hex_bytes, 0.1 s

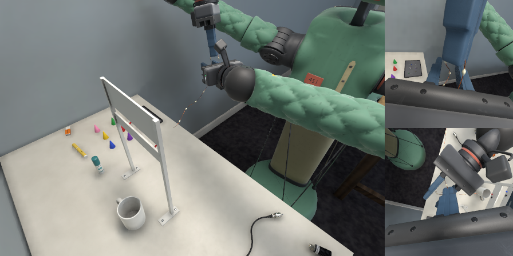R 59 255 601, 19 95 -26, -26 -21 -94, 0. L 50 316 642, -33 21 92, 94 -3 34, 28. Camera 751, -1 68 73, 100 1 0

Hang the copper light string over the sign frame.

8058087F67FC7FE81DFFF7D37EC8167F180A72DD7E
